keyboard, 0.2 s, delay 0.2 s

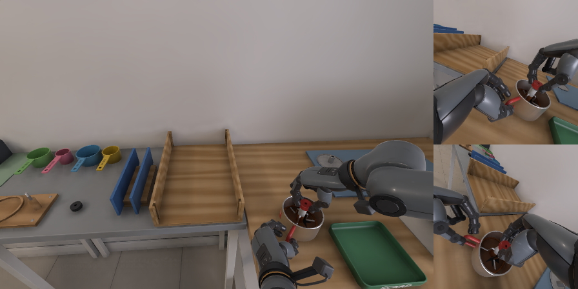R 230 428 329, 1 100 1, -67 0 74, 17, tips 17 30 123, 25 62 124, 6 64 124, -13 40 60. L 170 472 266, 67 57 48, 58 0 -81, 18, tips 17 -29 123, 25 -64 125, 6 -64 124, -13 -40 66. Base. Camera 519, 0 59 81, 100 0 0

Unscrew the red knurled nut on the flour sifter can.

R> d1 s1 q7 x15
